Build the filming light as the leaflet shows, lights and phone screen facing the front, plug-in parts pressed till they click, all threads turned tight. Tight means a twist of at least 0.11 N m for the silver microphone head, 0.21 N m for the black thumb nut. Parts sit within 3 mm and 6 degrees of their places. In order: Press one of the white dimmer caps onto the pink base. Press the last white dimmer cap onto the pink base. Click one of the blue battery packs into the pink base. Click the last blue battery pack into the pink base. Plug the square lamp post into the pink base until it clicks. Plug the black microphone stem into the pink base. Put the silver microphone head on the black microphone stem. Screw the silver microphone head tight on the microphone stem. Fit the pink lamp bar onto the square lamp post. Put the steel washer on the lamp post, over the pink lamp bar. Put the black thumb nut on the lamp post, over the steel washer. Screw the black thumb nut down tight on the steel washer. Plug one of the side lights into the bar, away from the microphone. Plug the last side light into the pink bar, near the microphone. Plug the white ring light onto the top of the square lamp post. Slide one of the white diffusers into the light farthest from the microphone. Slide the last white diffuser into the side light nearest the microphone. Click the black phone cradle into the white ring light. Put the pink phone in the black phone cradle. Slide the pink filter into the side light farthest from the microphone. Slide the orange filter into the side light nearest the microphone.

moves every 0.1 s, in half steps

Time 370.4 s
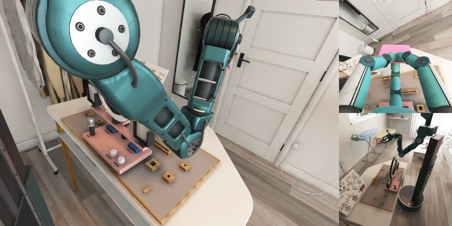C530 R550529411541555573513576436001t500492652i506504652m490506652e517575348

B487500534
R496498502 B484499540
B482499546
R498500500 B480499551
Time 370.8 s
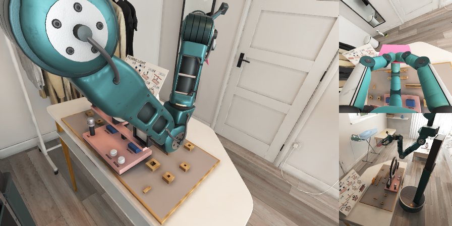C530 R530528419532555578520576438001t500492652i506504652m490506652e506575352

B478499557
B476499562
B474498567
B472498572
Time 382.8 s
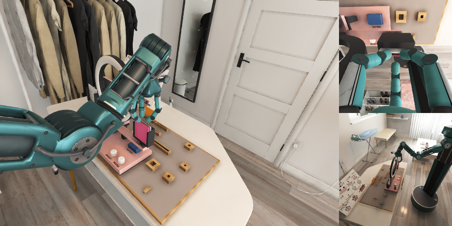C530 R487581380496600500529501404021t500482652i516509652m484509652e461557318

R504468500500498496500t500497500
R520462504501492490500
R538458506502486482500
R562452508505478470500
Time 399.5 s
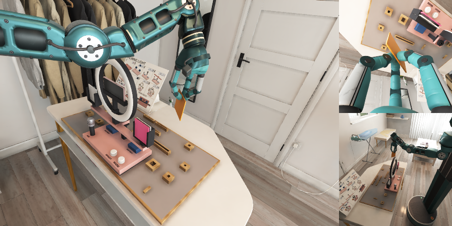C530 R520560378493599511432487572001t500493652i510506652m494504652e457524360

R497502508 B466502464
R497500508498500500500 B475501474
B484501484
R499502510 B492501493
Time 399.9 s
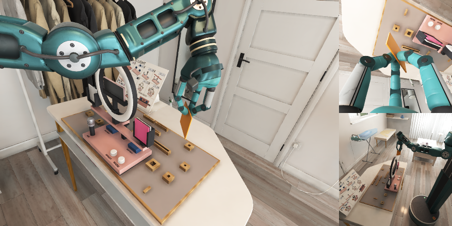C530 R522559359494599511437487577001t500493652i510506652m494504652e458523342

hold
R501502508
hold
hold
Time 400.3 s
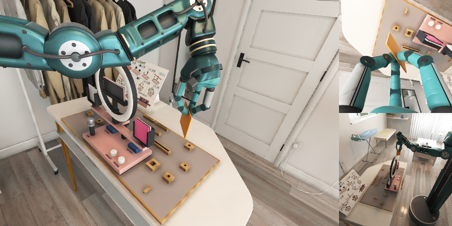C530 R522560360493599511437488577001t500493652i510506652m494504652e458523342

hold
hold
hold
hold
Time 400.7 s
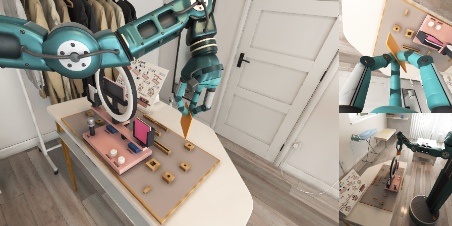C530 R522560359494599511438488577001t500493652i510506652m494504652e458523342

B500500500
R500492500e500492500
R500478498e500478500
R500462498e500464500
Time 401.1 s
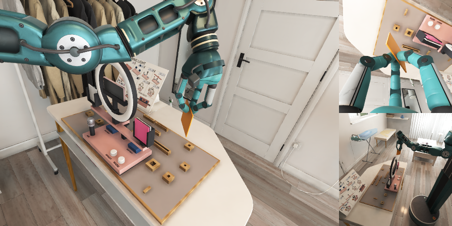C530 R522556359494599511438488577001t500493652i510506652m494504652e458521342

R498450500e500456500
R498450500e500454500
R500456502e500456500
R500464500e500462500
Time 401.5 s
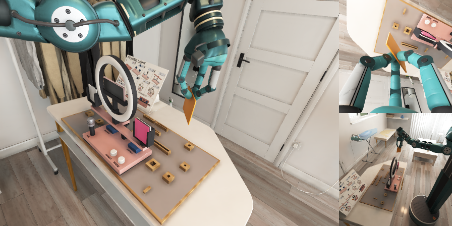C530 R522546359494599511437488577001t500493652i510506652m494504652e458511342

R500464500e500462500
R500464500e500462500
R498472500e498470500
R498488500
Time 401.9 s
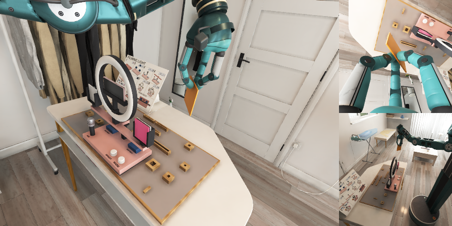C530 R522539359493599511438488577001t500493652i510506652m494504652e458503342

hold
hold
hold
hold
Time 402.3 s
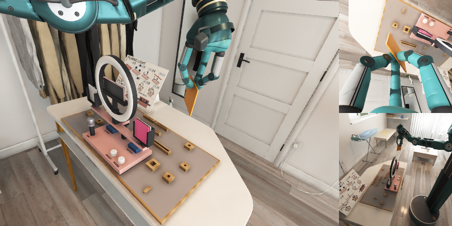C530 R522540359493599511437488577001t500493652i510506652m494504652e458503342

R493498513500496500500
R483500530498492500500
R466502557498488500500
R452502580498484500500
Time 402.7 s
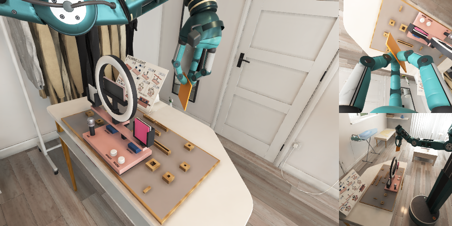C530 R517540368493599510432488573001t500493652i510506652m494504652e456505346

R445502591496482498500
R440502595498480498500
R436504594500482498500
R437502592500484496500
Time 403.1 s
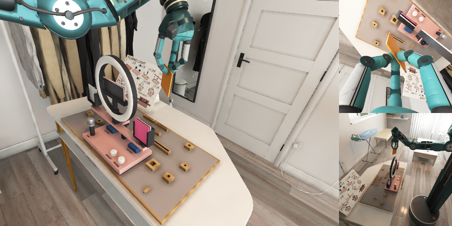C530 R504541389494600507423491563001t500493652i510506652m494504652e448509357

R435502590503484494500
R431502590503484494500
R427502587503484494500
R425502585505484494500
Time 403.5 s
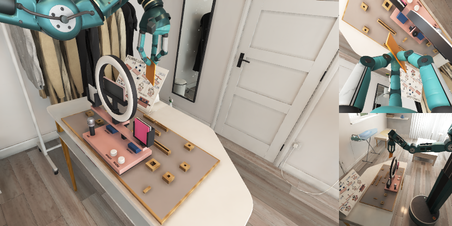C530 R489541409498600508415494552001t500493652i510506652m494504652e437512368

R424504583505484494500
R422502579503484494500
R418504576504486496500
R415506572504486496500
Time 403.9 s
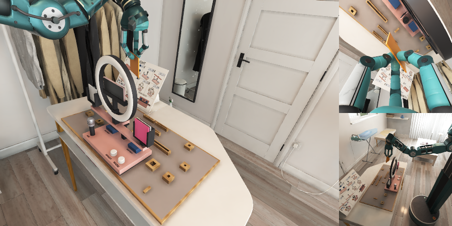C530 R471542426501599511409496542001t500493652i510506652m494504652e425514376

R413510570504486496500
R411512568504486496500
R408516561504488496500
R406522555504488498500
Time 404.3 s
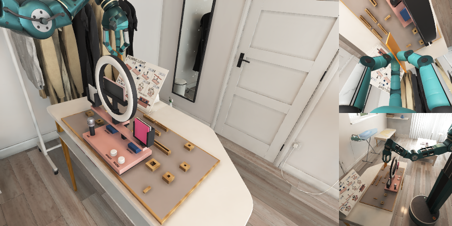C530 R451545440503599514406498533001t500493652i510506652m494504652e413516382

R405528549498488502500
R406536541492488503500
R405546527485488505500
R408554511478490504500
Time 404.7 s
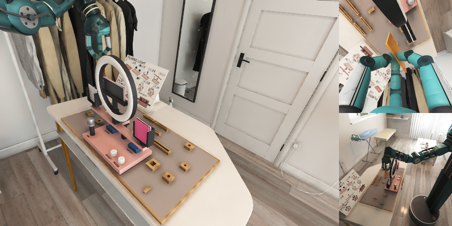C530 R430555448499600506403498524001t500493652i510506652m494504652e401516387

R424562495474494499500
R444566480475500493500
R466556479481502490500
R485536486491502491500
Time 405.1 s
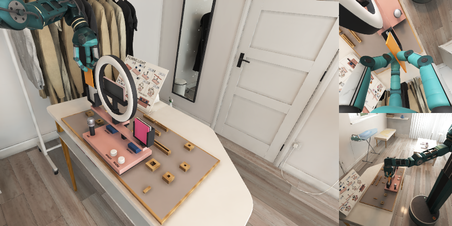C530 R420567444505599489403507523001t500493652i510506652m494504652e392514389

R499518494
R500506496500500498500
hold
R500498500
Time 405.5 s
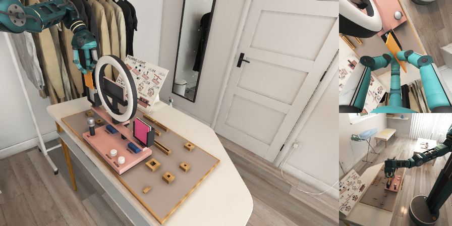C530 R419569443506599489403509524001t500493652i510506652m494504652e391516388

hold
hold
R504502498504500504500
R509502495509500509500
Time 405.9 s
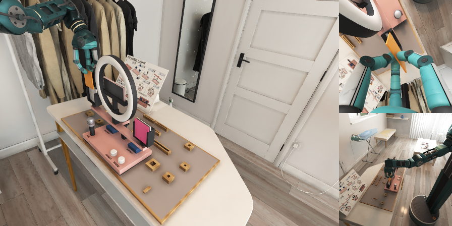C530 R420569443504600491403506524001t500493652i510506652m494504652e391517388

R511504493513502511500
R511504491515502514500
R511502491515500514500
R511504493513500511500
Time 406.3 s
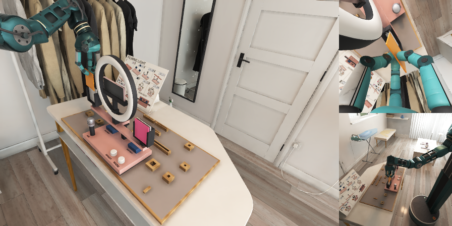C530 R422569442495600502403494524001t500493652i510506652m494504652e395527383

R509508495509500509500
R504510498
R502508500
hold
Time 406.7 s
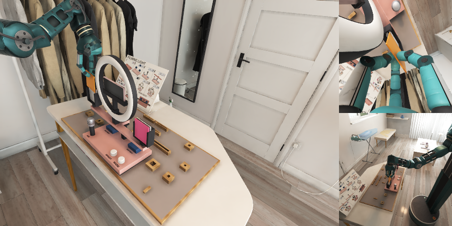C530 R423571442491600505403491524001t500493652i510506652m494504652e397530381

hold
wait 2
R498500498502502500500
R498502498
R500506498
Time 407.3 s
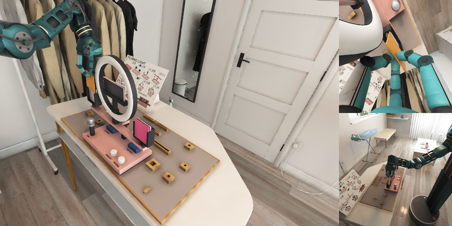C530 R423571441492599506404490525001t500493652i510506652m494504652e397531381

R500506500498500500500
R500504500496500498500
R498502502494500495500
R496504504495500493500
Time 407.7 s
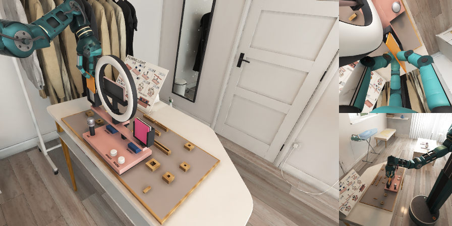C530 R423572441493600503404493525001t500493652i510506652m494504652e396530381

R496504504495498493500
R496504504495498493500
R493504505495500493500
R495506506494502495500
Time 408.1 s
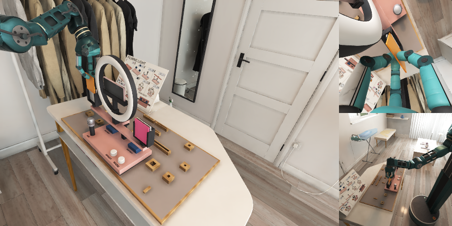C530 R422573442498600499403499525001t500493652i510506652m494504652e394527383

R498504504496500498500
hold
hold
R500500498
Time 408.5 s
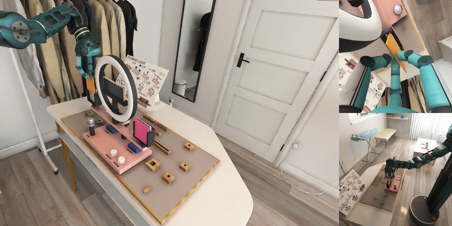C530 R421574443499600497403500525001t500493652i510506652m494504652e394525384

hold
hold
R500510500
R500520500
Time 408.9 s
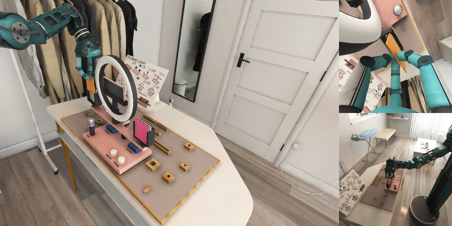C530 R421576442499600497403500525001t500493652i510506652m494504652e394526384

R500530500
R500536500
R498532500
R498524500500500498500t500507496
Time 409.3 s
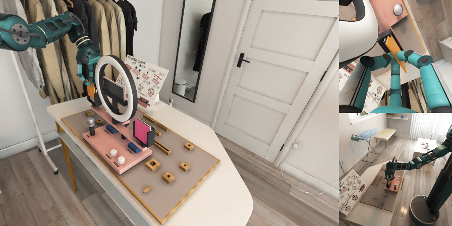C530 R421582443499600497403500525001t500493652i510506652m494504652e394527384

R500512500t500503498i493496496m505497496
Rt500495500i500500499m497502499
Rt500490501i505503501m492505501
Rt500490501i505503500m491505501
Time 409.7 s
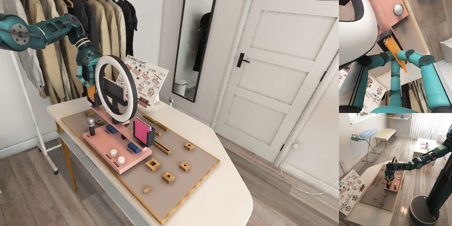C530 R421583443500600497403501525012t500485652i513507652m489506652e393527384

Ri505503501
Rt500498500i502501500
hold
hold
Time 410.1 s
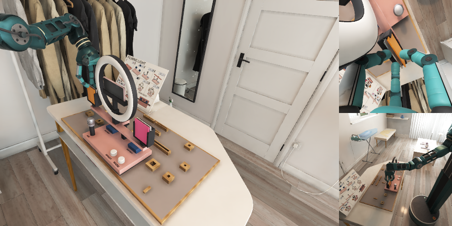C530 R421583443500600497403501525020t500482652i516509652m484509652e393527383

hold
R500492500m501500500
R500480500
R500472502
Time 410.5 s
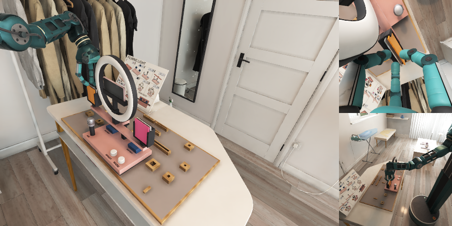C530 R421581443500600497403501525020t500482652i515509652m485509652e393527384

R496470504t500497500i503502500m497502500
R483462512t500492500i508504500m492504500
R468452523t500487500i512507500m488507500
R447444527498500500500t500484500i515508500m485508500
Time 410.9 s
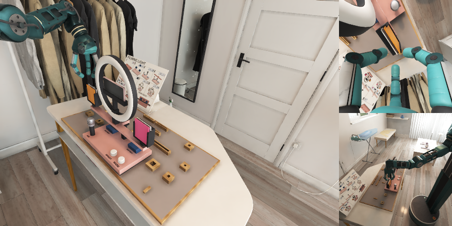C530 R416572446500600497403501525040t500471653i524514652m476514652e392521386

R431438527t500483500i516509500m484509500
R427436523t500483500i516509500m484509500
R434440516t500483500i516509500m484509500
R453456509t500482500i516509500m484509500
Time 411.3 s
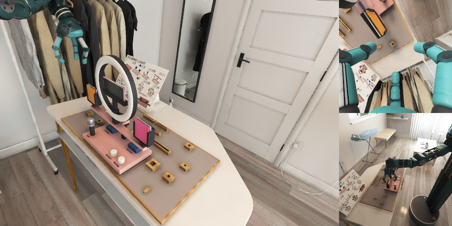C530 R401558451500600496403501525085t500449653i544525653m456525652e384509391

R473472505t500482500i516509500m484509500
R490488503t500483500i516509500m484509500
Rt500484500i516509500m484509500
R500500502t500483500i516509500m484509500
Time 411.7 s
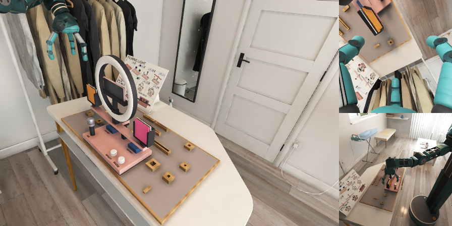C530 R399556451500600496403501525131t500426653i564537653m436537653e381505392

Rt500488500i512507500m488507500
Rt500493500
Rt500497500
hold
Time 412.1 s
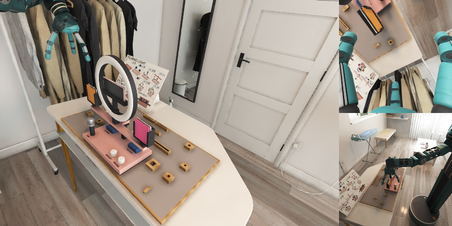C530 R399556451500600496403501525148t500416653i574542653m427542653e381504392

Ri499500500
hold
hold
hold
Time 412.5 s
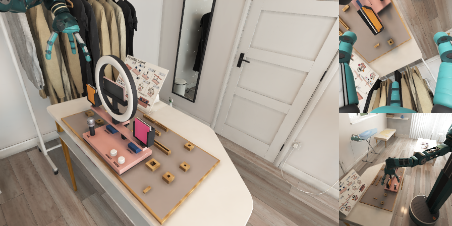C530 R399556451500600496403501525148t500415653i573542653m427542653e381504392

hold
hold
hold
hold
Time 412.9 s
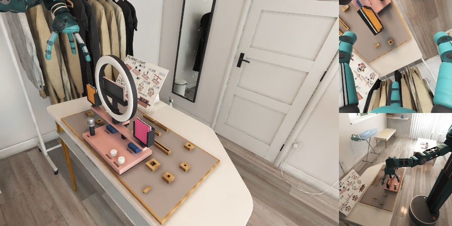C530 R399556451500600496403501525148t500415653i573542653m427542653e381504392

done
